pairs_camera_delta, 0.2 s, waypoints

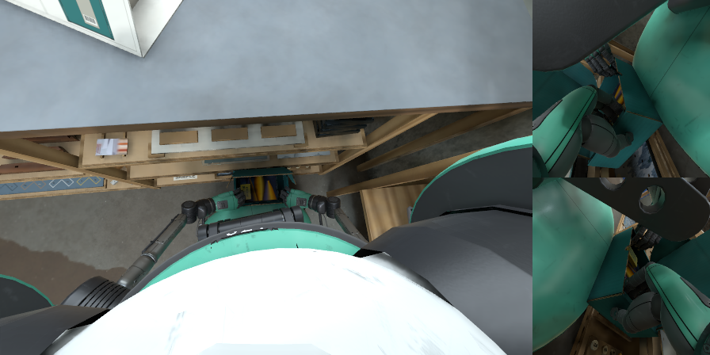R 95 85 812, -25 -21 94, -97 2 -25, 5, tips 15 33 124, 22 52 125, 4 54 126, -12 56 120, -27 55 109. L -130 89 791, 19 -23 95, -98 2 20, 18, tips 16 -29 124, 20 -67 125, 4 -58 123, -13 -61 122, -27 -63 109. Base. Head -12 62. Camera 1112, 6 -19 -98

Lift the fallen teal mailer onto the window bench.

R: position x=-1 y=+0 z=+0 rotation rx=-0.3 ry=-0.3 rz=+0.3 grip=-5 thumb thumb_x=+3 thumb_y=+26 thumb_z=-11 index index_x=-1 index_y=-8 index_z=-3 middle middle_x=+0 middle_y=-3 middle_z=-1 ring ring_x=+1 ring_y=-4 ring_z=-2 little little_x=+1 little_y=-3 little_z=+0 | L: position x=+3 y=+2 z=+4 rotation rx=-0.1 ry=-0.7 rz=+0.4 grip=-15 thumb thumb_x=-1 thumb_y=-8 thumb_z=-3 index index_x=+1 index_y=+5 index_z=-1 middle middle_x=+0 middle_y=-6 middle_z=+1 ring ring_x=+0 ring_y=-4 ring_z=+0 little little_x=-1 little_y=-5 little_z=+0 | base forward=+0 left=+0 turn_left=+0.0
